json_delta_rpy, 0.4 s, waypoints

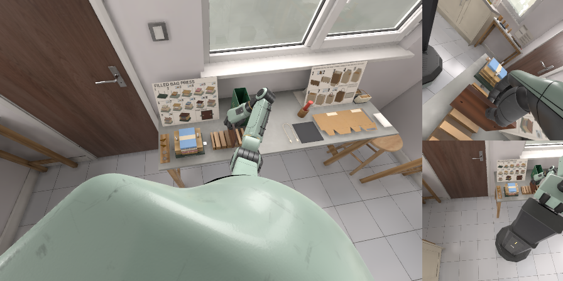R 610 236 898, 13 11 -99, -69 72 -1, 8, tips 19 42 148, 30 70 150, 7 70 149, -13 51 68. Base. Head 34 60. Camera 86 38 1661, 42 28 -86, 56 -83 0

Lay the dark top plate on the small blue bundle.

{"arm": {"position": {"x": -32.0, "y": 23.4, "z": 24.2}, "rotation": {"roll": 0.0, "pitch": -12.5, "yaw": 8.0}, "grip": 0.00, "thumb": {"thumb_x": 2.3, "thumb_y": 24.2, "thumb_z": -9.1}, "index": {"index_x": -2.0, "index_y": -12.6, "index_z": -4.6}, "middle": {"middle_x": -0.5, "middle_y": -12.7, "middle_z": -5.9}, "ring": {"ring_x": 0.0, "ring_y": 0.0, "ring_z": -0.1}}, "base": {"forward": 0.0, "left": -0.1, "turn_left": 0.0}, "head": {"pan": -0.6, "tilt": 0.0}}
